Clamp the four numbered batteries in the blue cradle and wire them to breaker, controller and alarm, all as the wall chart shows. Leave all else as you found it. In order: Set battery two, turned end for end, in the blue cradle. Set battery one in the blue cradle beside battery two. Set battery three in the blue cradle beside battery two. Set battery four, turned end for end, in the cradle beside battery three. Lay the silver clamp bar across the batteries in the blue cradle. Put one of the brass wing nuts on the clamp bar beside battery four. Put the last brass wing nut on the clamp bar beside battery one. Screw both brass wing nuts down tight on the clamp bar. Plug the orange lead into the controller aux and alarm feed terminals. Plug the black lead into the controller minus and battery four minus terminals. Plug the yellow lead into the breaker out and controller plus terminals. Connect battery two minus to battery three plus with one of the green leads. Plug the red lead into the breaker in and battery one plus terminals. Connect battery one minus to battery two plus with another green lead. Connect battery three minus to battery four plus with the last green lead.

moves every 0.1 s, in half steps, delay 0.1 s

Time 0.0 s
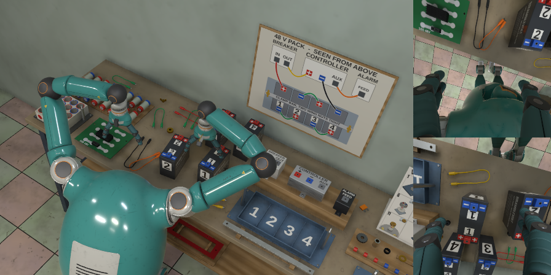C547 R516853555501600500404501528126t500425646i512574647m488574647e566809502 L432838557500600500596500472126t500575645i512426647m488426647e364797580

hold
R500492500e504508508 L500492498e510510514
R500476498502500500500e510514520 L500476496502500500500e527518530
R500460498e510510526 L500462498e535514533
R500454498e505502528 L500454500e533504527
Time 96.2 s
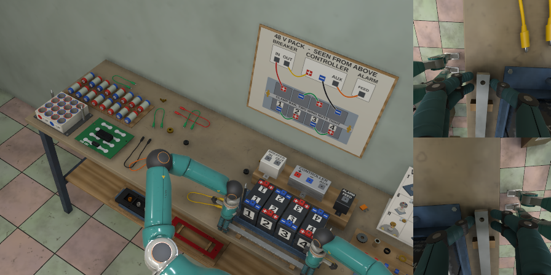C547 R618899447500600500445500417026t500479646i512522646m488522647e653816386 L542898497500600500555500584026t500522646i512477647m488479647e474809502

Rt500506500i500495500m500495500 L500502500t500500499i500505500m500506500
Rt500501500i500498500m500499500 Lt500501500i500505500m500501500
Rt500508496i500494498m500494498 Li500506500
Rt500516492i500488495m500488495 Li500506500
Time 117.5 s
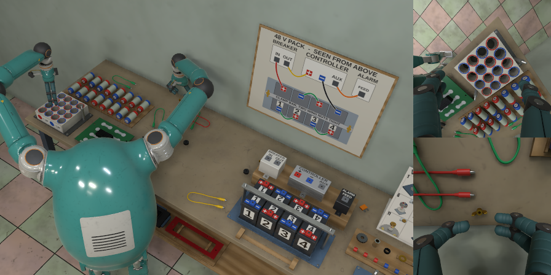C547 R488892684504600509416499554039t500472629i512527630m488528631e513816611 L341857644500600501476499597126t500575645i512426647m488426647e310799575

R516502500502538502500
R508500500500520500500
R502500500500506500500
hold
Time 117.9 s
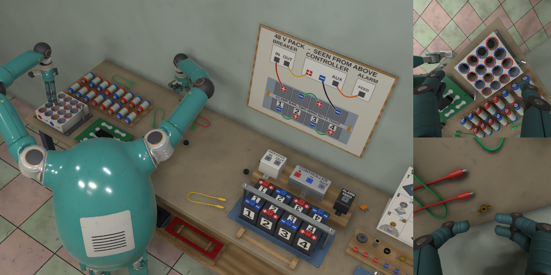C547 R491892684506599508431498573039t500472629i512527630m488528631e513816611 L341857644500600500476500597126t500575645i512426647m488426647e310799575

hold
hold
R494506498500492498500t500503500i500499500m500498500
R488516496500484498500t500508497i500494498m500494498
R482524496498478498500t500504499i500498499m500497499
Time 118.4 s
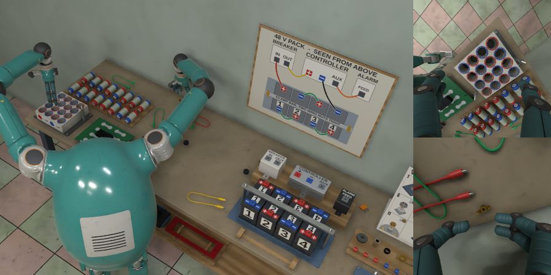C547 R490892683506599509430498571038t500472629i512527630m488527631e513816611 L341857644500600500476500597126t500575645i512426647m488426647e310799575

R478528496498474498500t500508497i500493498m500493498
R478530496500476498500t500497502i500501501m500501501
R484530496500482498500
R492524498500490500500
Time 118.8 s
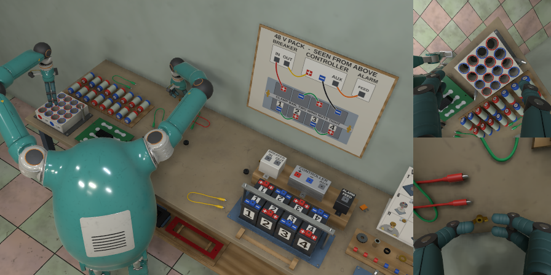C547 R486898682506599509418500558026t500479627i512522629m488522629e512819612 L341857644500600500476500597126t500575645i512426647m488426647e310799575

R496520498
R498518500
R500514500
R500508500
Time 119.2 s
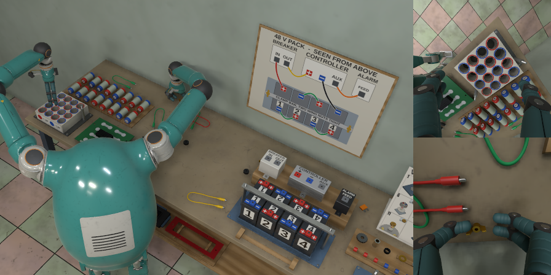C547 R485903682505599509416500554034t500474630i512525630m488524630e511821613 L341857644500600500477500597126t500575645i512426647m488426647e310799575

hold
R500500500
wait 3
R500502500
hold
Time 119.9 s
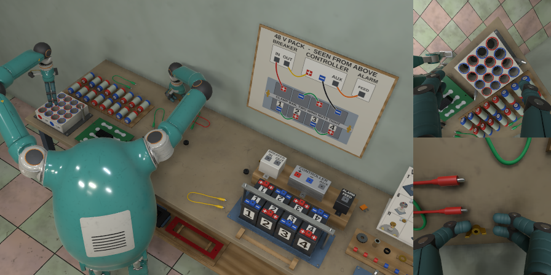C547 R485904682505599509416500554034t500474630i512525630m488525630e511821613 L341857644500600500476500597126t500575645i512426647m488426647e310799575

R500502500
R500502500
R500504500
hold
R500502500
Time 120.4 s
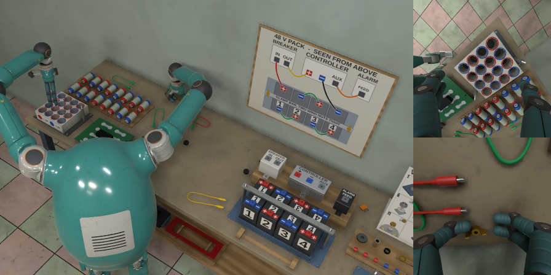C547 R485905682505599509416500554034t500474630i512525630m488525630e511821613 L341857644500600500476500597126t500575645i512426647m488426647e310799575

R500502500
R500504500
hold
R500502500
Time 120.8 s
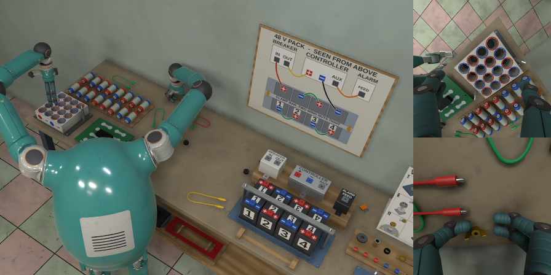C547 R485905682505599509416500554034t500474630i512525630m488525630e511822613 L341857644500600500476500597126t500575645i512426647m488426647e310799575

R500502500
R500504500
hold
R500500500i500501501
hold
hold
Ri500501502
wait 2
R506500506500500498500
R510498510
